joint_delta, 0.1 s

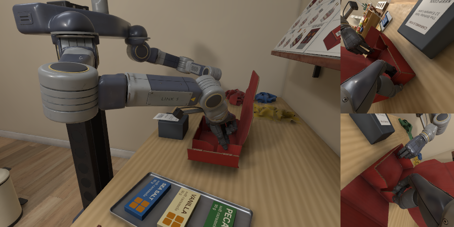R joints 49 80 -96 86 105 -48 -72, 541 -135 68, 36 0 -93, -3 100 -1, 0, tips 15 40 124, 25 52 125, 6 52 124, -10 40 62, -21 39 56. L joints 43 73 -94 92 88 -58 -53, 486 93 35, 23 12 -97, 6 99 13, 5, tips 16 -35 124, 23 -55 124, 6 -54 124, -11 -44 56, -22 -41 51. Torso joints 531. Base. Camera 525 -714 378, -27 90 -34, 96 28 -1

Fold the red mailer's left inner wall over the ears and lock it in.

R518489480533459548526500t503521491i497489495m500493496r500500497l501500498 L503496501496505502494495t502483494i499506497m500501499r500501500l500500501 B500500500
